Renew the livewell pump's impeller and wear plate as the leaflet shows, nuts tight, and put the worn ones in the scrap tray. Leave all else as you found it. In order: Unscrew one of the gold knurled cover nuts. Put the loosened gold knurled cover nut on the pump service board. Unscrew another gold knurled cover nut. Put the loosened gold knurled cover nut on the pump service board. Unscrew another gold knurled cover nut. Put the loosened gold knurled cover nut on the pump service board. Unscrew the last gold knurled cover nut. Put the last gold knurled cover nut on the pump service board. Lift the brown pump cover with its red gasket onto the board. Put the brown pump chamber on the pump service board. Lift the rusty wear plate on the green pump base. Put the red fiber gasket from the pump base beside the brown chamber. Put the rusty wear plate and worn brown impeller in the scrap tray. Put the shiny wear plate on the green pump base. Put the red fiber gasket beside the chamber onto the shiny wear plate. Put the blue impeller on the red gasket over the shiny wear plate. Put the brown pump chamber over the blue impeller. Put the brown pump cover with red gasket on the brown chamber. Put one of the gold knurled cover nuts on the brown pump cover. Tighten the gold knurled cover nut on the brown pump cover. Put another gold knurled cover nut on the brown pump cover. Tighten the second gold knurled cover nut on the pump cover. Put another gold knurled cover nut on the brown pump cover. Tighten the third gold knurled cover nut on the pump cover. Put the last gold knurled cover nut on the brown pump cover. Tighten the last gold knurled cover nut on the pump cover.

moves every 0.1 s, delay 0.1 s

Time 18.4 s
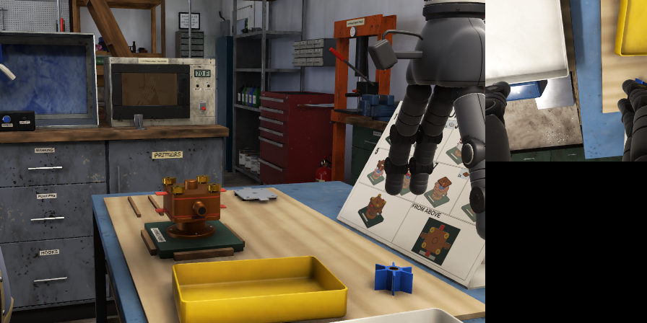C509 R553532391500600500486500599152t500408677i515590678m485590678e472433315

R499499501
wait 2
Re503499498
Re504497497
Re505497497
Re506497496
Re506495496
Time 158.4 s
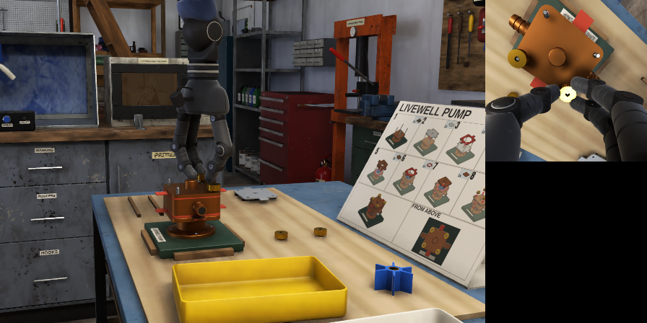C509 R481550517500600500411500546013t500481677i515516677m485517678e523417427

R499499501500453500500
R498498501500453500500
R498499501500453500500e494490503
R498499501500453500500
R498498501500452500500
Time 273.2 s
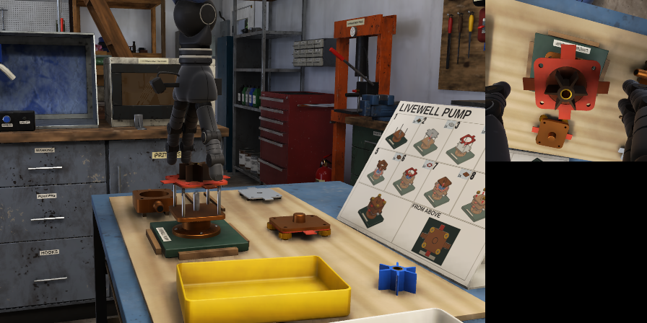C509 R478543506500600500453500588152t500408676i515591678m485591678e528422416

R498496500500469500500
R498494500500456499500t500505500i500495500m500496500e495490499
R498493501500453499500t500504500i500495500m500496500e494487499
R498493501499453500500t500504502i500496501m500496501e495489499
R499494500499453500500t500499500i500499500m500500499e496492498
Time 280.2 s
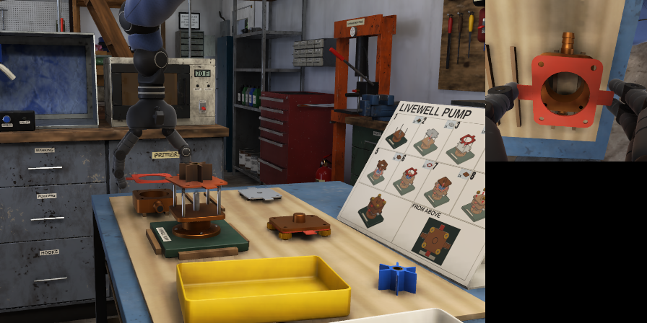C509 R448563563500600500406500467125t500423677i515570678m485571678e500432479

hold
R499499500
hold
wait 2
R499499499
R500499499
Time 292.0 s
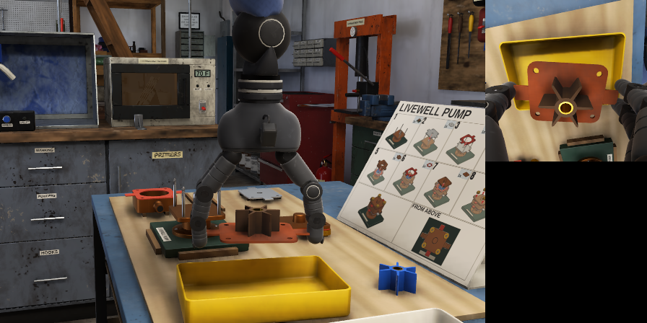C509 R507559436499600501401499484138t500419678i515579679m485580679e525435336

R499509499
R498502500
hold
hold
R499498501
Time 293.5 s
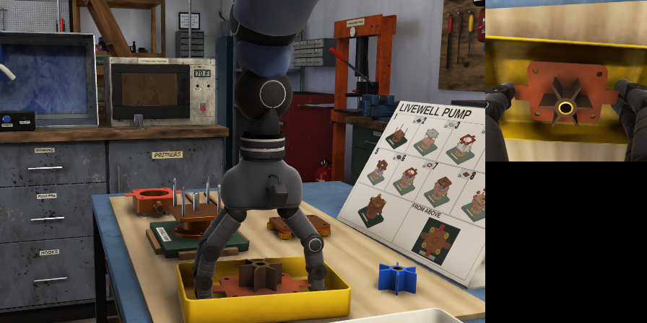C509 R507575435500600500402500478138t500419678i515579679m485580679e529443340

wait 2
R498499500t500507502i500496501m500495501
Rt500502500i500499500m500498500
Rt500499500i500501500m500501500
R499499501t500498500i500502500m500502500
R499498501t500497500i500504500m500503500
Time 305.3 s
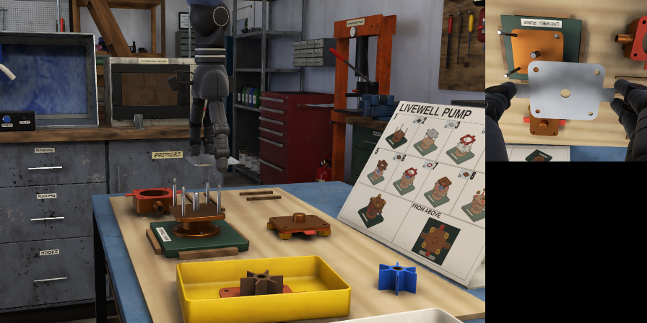C509 R482542518500600501469499595138t500418677i515578678m485579678e525420424

R485502462e507502473
R489507474e506506483
R494509488e505507493
R498508497
R499505500
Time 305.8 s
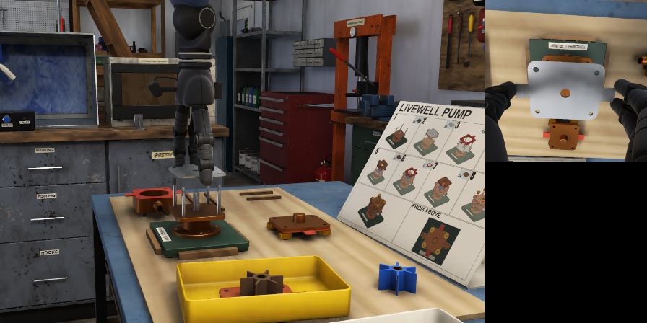C509 R478546505500600500469500595138t500417677i515578678m485579679e528422417

R498503500
R498502500
R498501500
hold
hold
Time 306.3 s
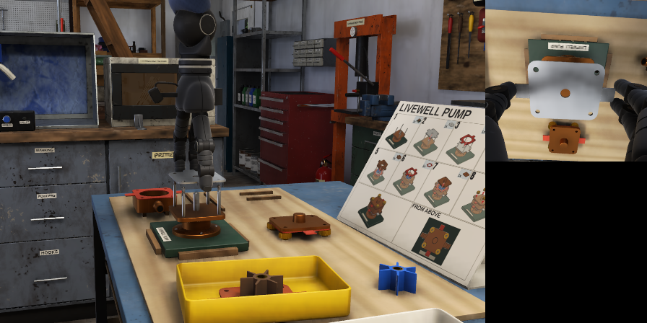C509 R478548505500600500469500595138t500417677i515578678m485579679e528423417

hold
hold
Rt500510502i500493501m500492501
R499499502
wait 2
R498498500
hold
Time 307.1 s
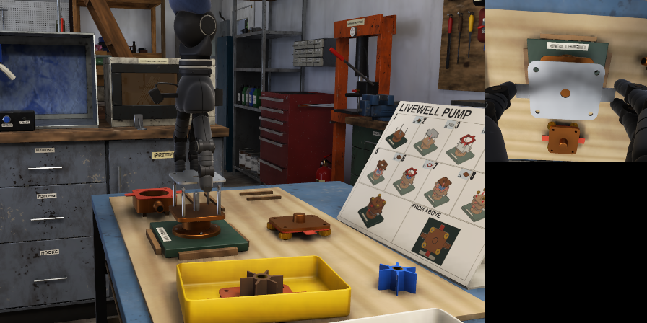C509 R478548506500600500469500595138t500418677i515578678m485579678e528424417

hold
R498500501
R498501501
hold
R499499501
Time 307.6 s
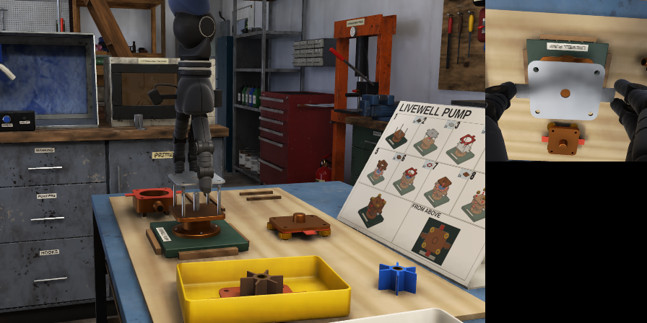C509 R478549506500600500469500595138t500418677i515578678m485579678e528424418

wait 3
R498500500
R498501500
R499501500
R499501501
R499502501
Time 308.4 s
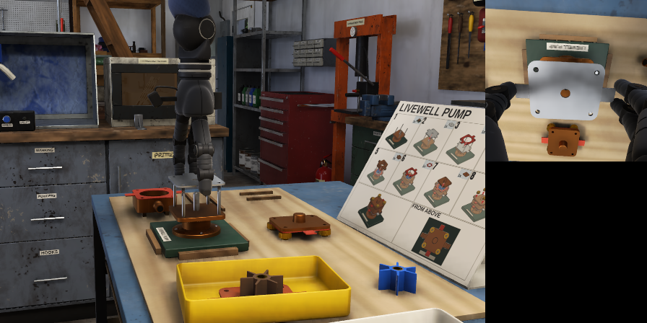C509 R478550506500600500469500595138t500418677i515578678m485579678e529425418

hold
R498500500
R498499500
hold
hold
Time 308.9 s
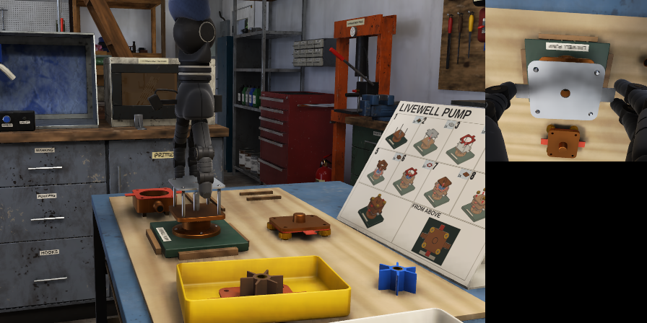C509 R478551506500600500469500595138t500418677i515578678m485579678e529426419

R499501500
R499504501
R499505501
R498505500
R498502500
hold
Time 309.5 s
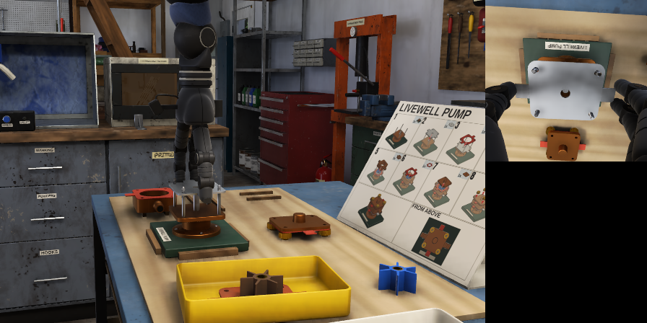C509 R478554506500600500469500595138t500418677i515578678m485579678e530428419

hold
hold
R499507501
R499515501e503510504
R499518500
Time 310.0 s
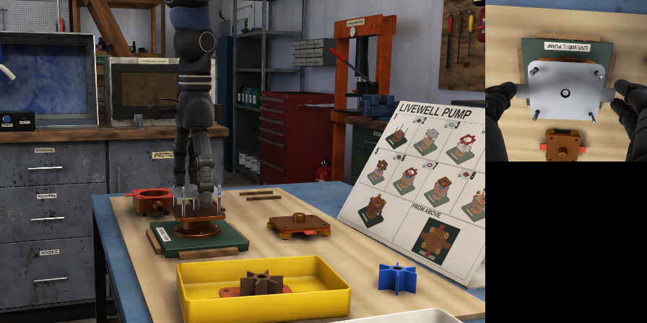C509 R478557506500600500469500595138t500418677i515578678m485579678e530430421

R498515500
R498511500
R498504500
R499500500
R499500501
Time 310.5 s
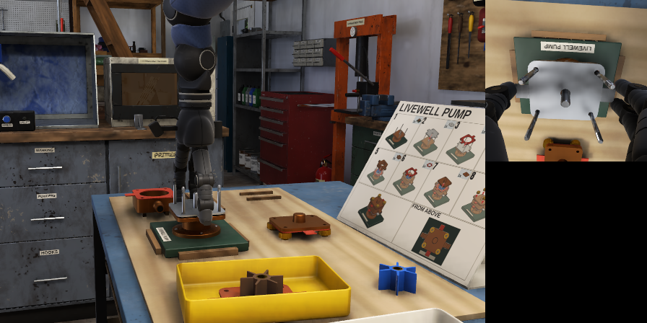C509 R478563506500600500469500595138t500418677i515578678m485579678e531434422

hold
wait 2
Rt500505501i500497501m500496501
Rt500501500i500500501m500500501
Rt500499500i500502500m500502500
Rt500497500i500502500m500502500
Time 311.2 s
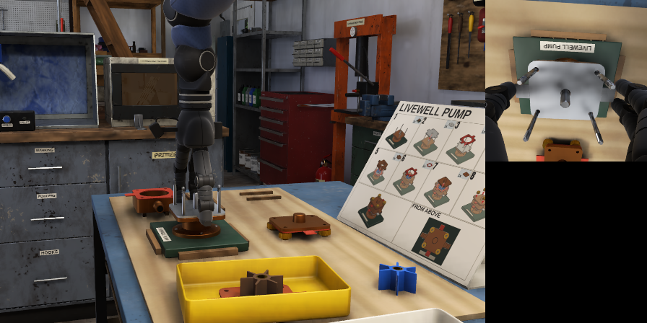C509 R478563506500600500469500595141t500417677i515580678m485580678e531434422

R498497500t500496500i500503500m500503500
R498494500t500495500i500506500m500506500
R499480500t500498500
R499466500e494477489
R498460500
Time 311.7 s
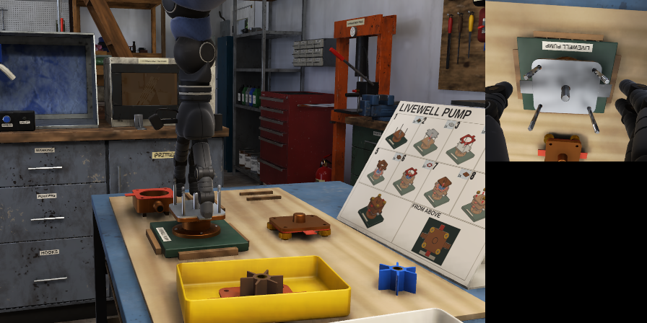C509 R478555506500600500469500595152t500412677i515586678m485587678e530428420

R498464501
R499479501500500500500
hold
hold
hold
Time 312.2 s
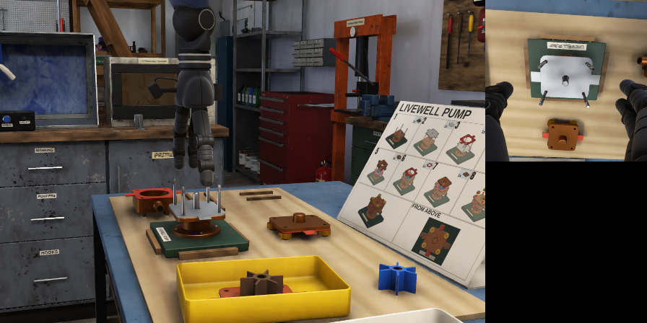C509 R478546506500600500469500595152t500412677i515586678m485587678e528422417

hold
R492491511500490500500t500505500i500495500m500495500
R487484523500480500500e490487520
R482482534500476499500t500501500i500501500m500499500e485483530
R479483540500475499500t500508502i500495502m500494502e483486536
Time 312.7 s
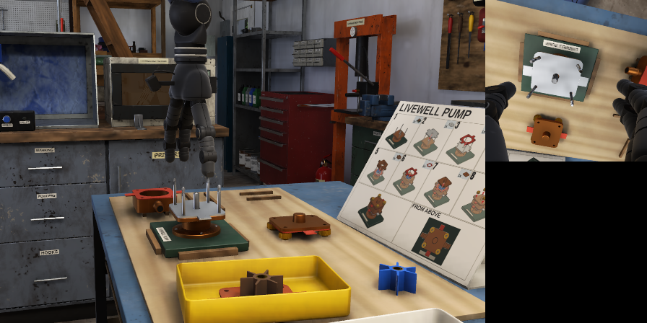C509 R473541515500600500447500585144t500416677i515583678m485582678e523417425

R477486543499474500500t500501500i500499500m500499500e482490540
R477489544500474500500t500507502i500493501m500493501e480491541
R477493544501473500500t500516503i500486502m500486502e479494541
R477497545501472500500t500501500i500499500m500499500e478496542
R477503545500472500500t500492497i500506498m500506498e478500543
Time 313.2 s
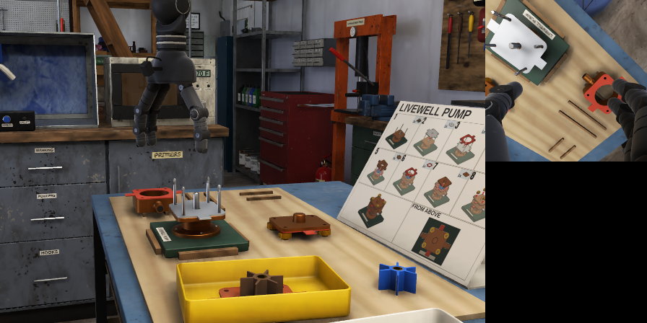C509 R461536538500600500412500547121t500429680i515572681m485572680e511412449

R477509543500473500500m500510498e477503542
R478516542501473500500t500494498e478507541
R481522539501474500500
R483530532501474500500
R487536524501475499500
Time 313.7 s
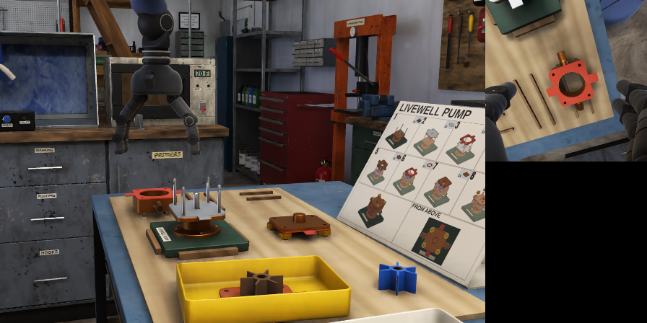C509 R450547560499600499400499498142t500417676i515581678m485581678e498416471

R493534514501476499500
R496528506501479500500e496511512
R498519501502487500500
R500510499
R500504498
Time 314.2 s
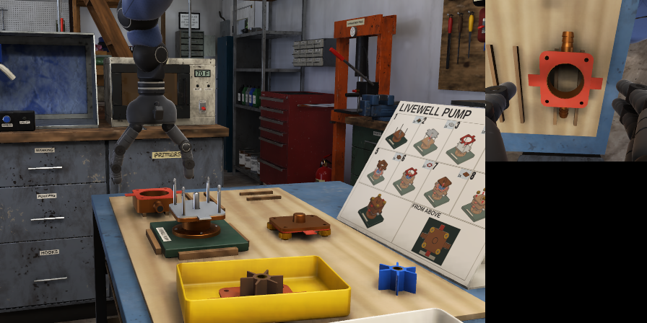C509 R448560564500600500405500468142t500417676i515581678m485581678e495421479

R499500499500500500500
R499499500
hold
hold
hold
R500499499
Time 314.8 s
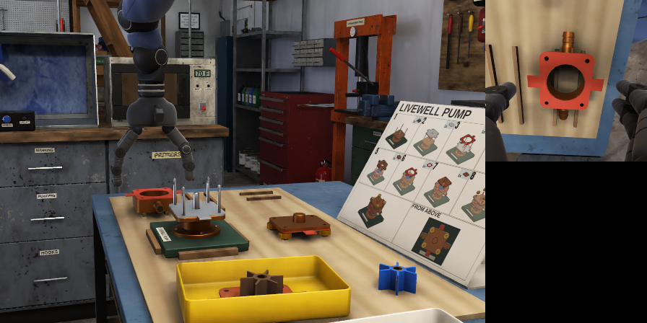C509 R448561564500600500405500468142t500417676i515581678m485581678e495422479

hold
hold
hold
R499514499
R498527498
R498524499
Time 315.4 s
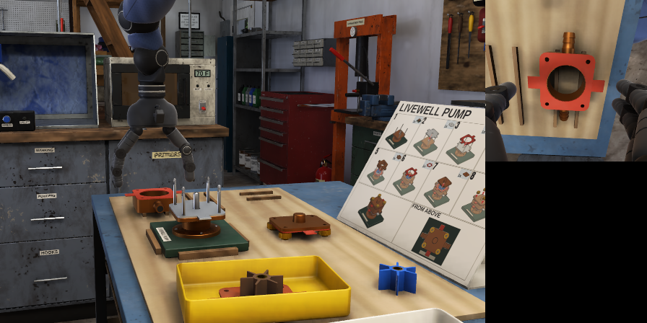C509 R448565563500600500405500468142t500417676i515581678m485581678e496426480

R499511500
R499504499
R498502499
hold
R499500500
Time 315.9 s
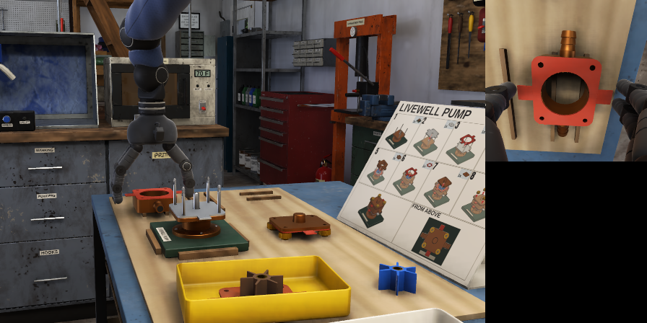C509 R448571563500600500405500468142t500417676i515581678m485581678e496429481

hold
hold
Rt500506500i500496500m500497500
Rt500512500i500488500m500489500
Rm500489500
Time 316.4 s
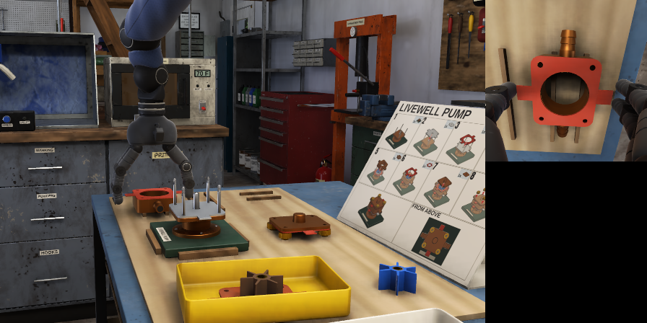C509 R448571563500600500405500468131t500423677i515576678m485577679e496429481

Rt500501501i500499501m500501500
Rt500503502i500501501m500501501
Ri500500501m500500501
Rt500505501i500496501m500496501
R499499500i500495500m500496500
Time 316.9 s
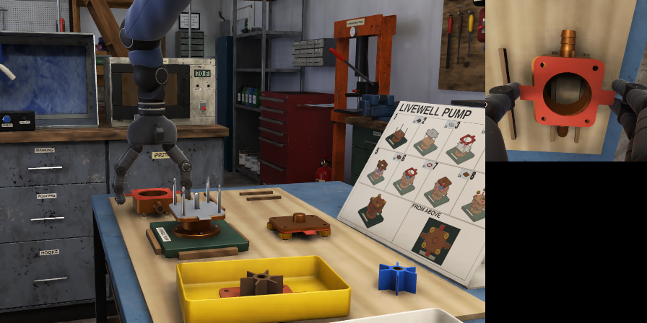C509 R448571563500600500405500468126t500426678i515573679m485575679e496429481

Rt500504500
Rt500505500m500496500
Rm500496501
Rt500506501i500496501m500495501
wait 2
R499498500
R499497500
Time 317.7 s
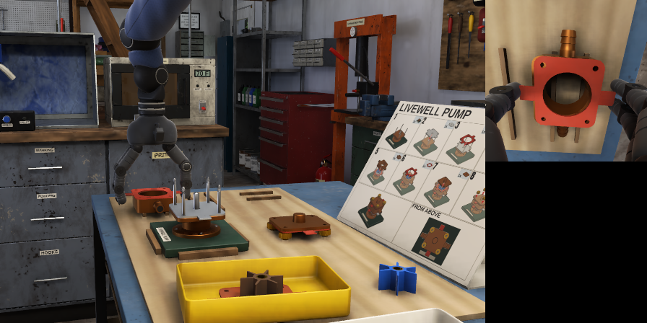C509 R448571563500600500405500468125t500426677i515573678m485575678e496429481

R499495500
R499494500e499496499
R499492500e499494498
R499491500
R499489499
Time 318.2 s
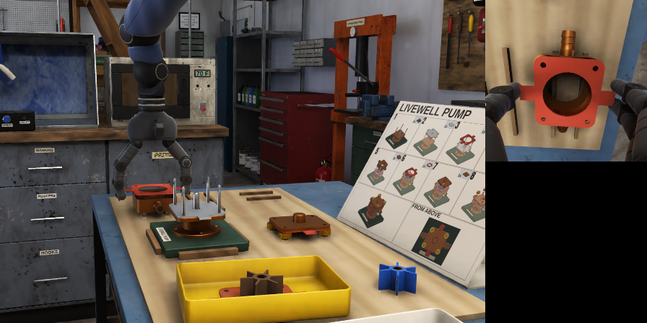C509 R448568563500600500405500468125t500426677i515573678m485575678e496426480

R499489500
R499492500
hold
hold
hold
R500496500
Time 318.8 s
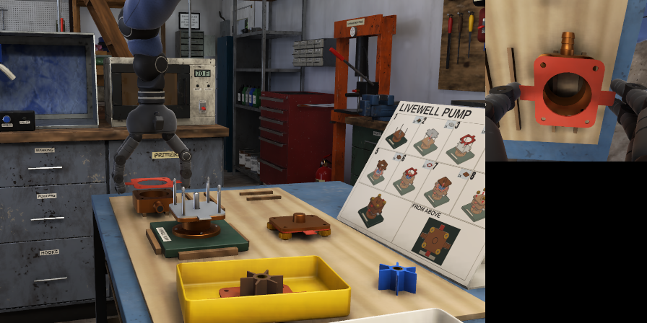C509 R448565563500600500405500468125t500426677i515573678m485575678e496424480

R500492498
R504485490
R509479480
R514476469e515481468
R519477461e518480461
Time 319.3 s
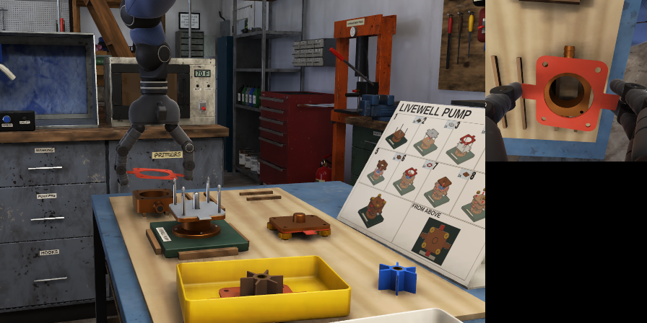C509 R452557555500600500405500468123t500427677i515571679m485574678e500418470

R521480456e521483457
R521483455e521486455
R521485455e519488455
R522486455e518488453
R522487455e516489453
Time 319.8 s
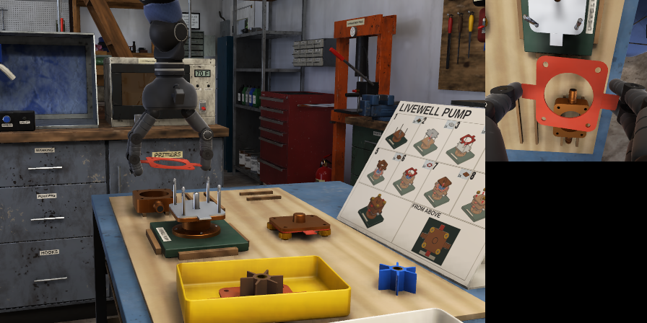C509 R465548531500600501405501468123t500427677i515571679m485574678e511409445

R521489454e515492452
R522491454499499500500e514494451
R521495456e513497454
R516501466e511502467
R510507479e508505481
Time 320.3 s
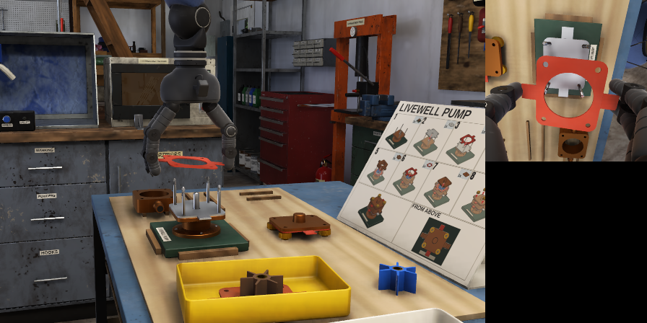C509 R477545508500600501406500467123t500427677i515571679m485574678e518406420

R504509491
R500508498
R499505500
R499504500
R499503500
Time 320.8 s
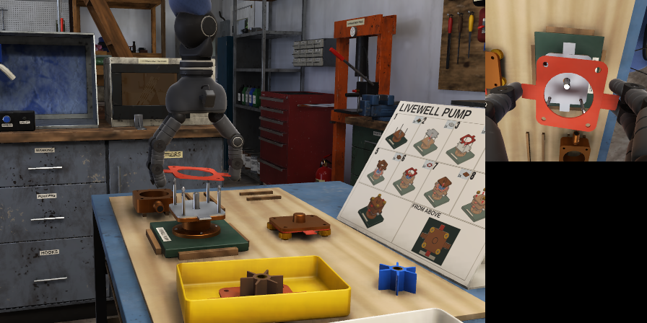C509 R479549505500600500406500467123t500427677i515571679m485574678e520408419

hold
R498500501
hold
hold
hold
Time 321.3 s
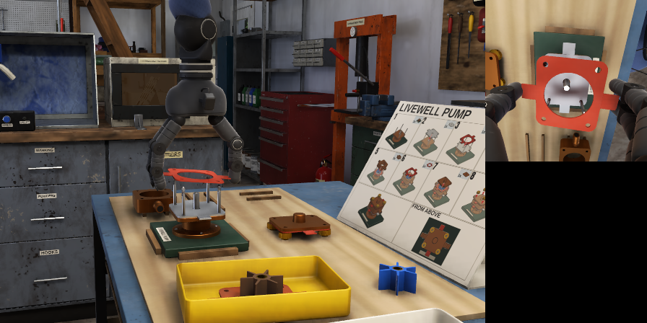C509 R479550505500600500406500467123t500427677i515571679m485574678e520409420

hold
hold
hold
R498499501
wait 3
R500501501500499500500
R501502501500498500500
R500501501
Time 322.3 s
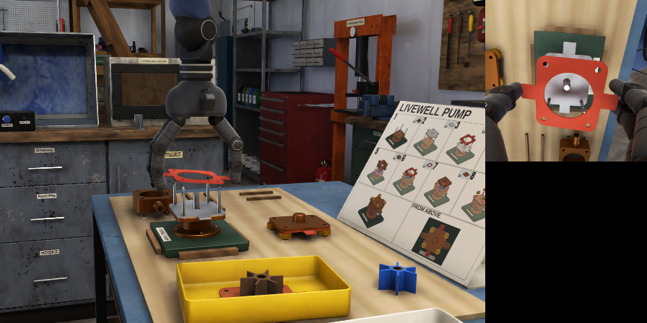C509 R479551506500600500406500466123t500427677i515571679m485574678e520409420

R499500501
hold
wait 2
R499500500
R499502500
R498503501
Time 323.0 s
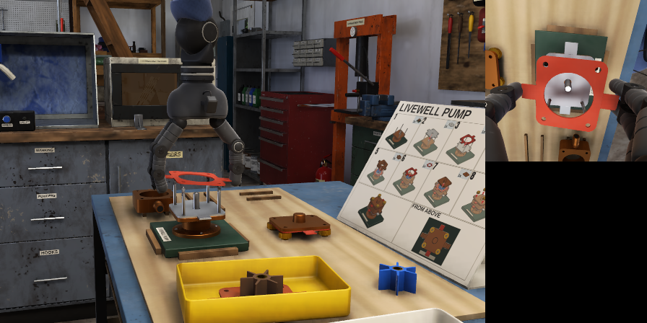C509 R479552506500600500406500466123t500427677i515571679m485574678e521410420

R498503501t500505500i500498500m500494501
R498502500
R499502500
hold
hold
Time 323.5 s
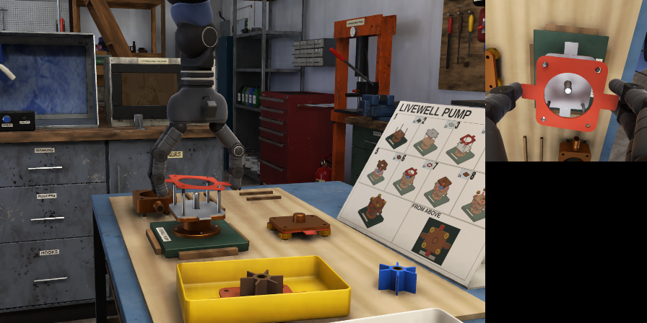C509 R479553506500600500406500466122t500427677i515570679m485574678e521411421

hold
R498499500500500498500
R498500500499500497500
R498500501499500496500
R498499501500500496500
R498499501500500496500
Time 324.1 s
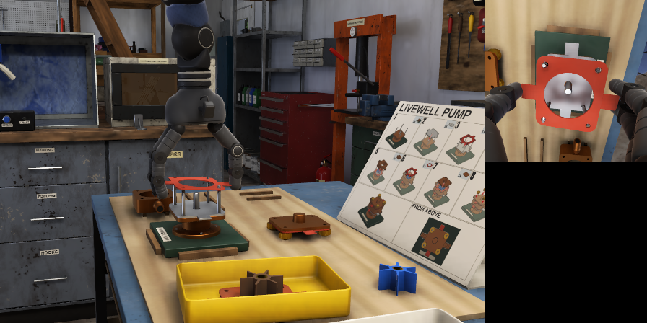C509 R479554506504600500406504466122t500427677i515570679m485574678e519410425

R498500500499500496500
R498500500499499496500
R498499500500500497500
R499499500500500498500
hold
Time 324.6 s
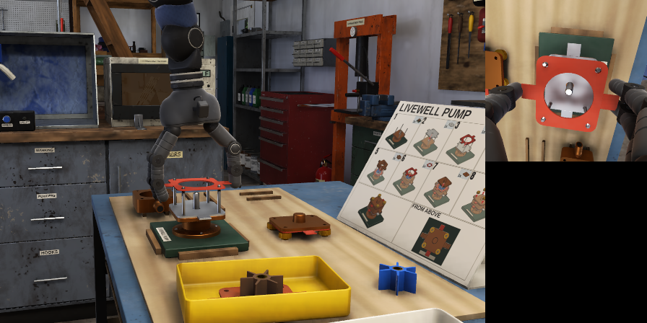C509 R479554506510599500407509465122t500427677i515570679m485574678e517408428

hold
hold
R498501501
R498502501
R498502500e500501502
R499502500
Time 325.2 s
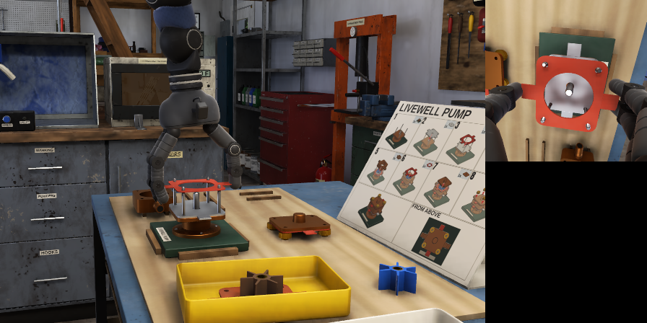C509 R479555506511599499407510465122t500427677i515570679m485574678e517408430

R499503500
R498503500
hold
hold
hold
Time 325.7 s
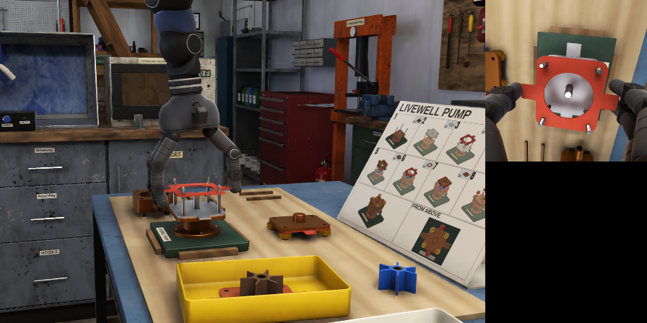C509 R479556506511599499407510465122t500427677i515570679m485574678e517409430

R499503501
R499508501
R499511500
R499511500
R498510500
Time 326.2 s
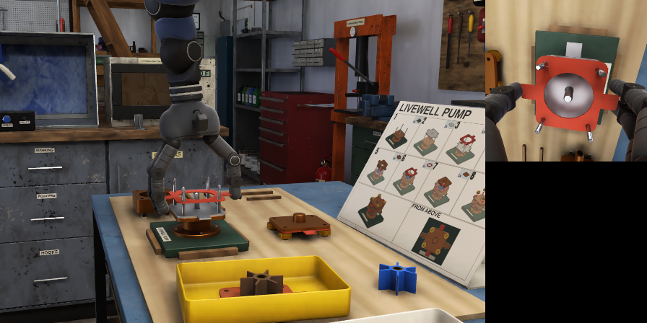C509 R479561506511599499407510465122t500427677i515570679m485573678e519413432

R498509500
R499507501
R499504501
R499502500
R498501500
